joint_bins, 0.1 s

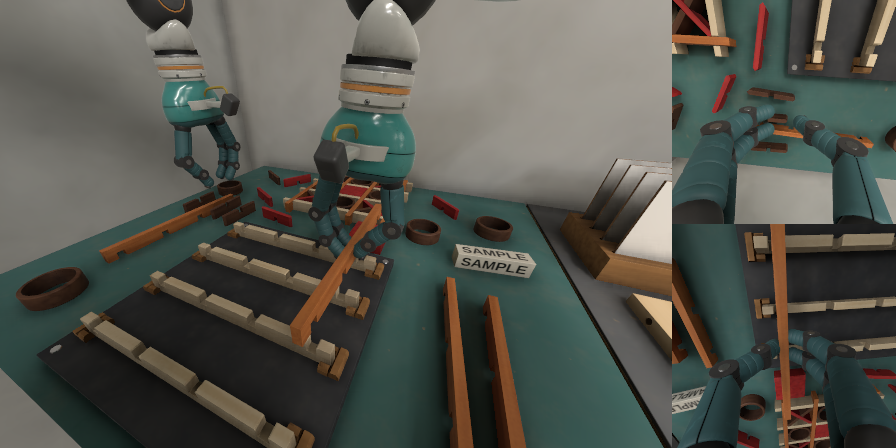R joints 93 30 -81 92 87 -76 5, 430 37 897, 1 9 -100, 24 97 9, 3, tips 0 -11 145, 12 10 147, -12 9 147. L joints 99 61 -102 75 106 -66 17, 571 299 921, 7 -1 -100, -97 24 -7, 20, tips 0 19 145, 12 -18 147, -12 -18 147. Torso joints 480. Base. Head 10 30. Camera 197 15 1059, 85 15 -50, 17 -99 0

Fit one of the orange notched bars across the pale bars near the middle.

134 115 124 124 129 128 138 0 128 128 128 128 128 128 128 128 128 128 128 128 128 128 128 128 42 128 128 128 128 128 128 128 128 128 128 128 128 128 128 128
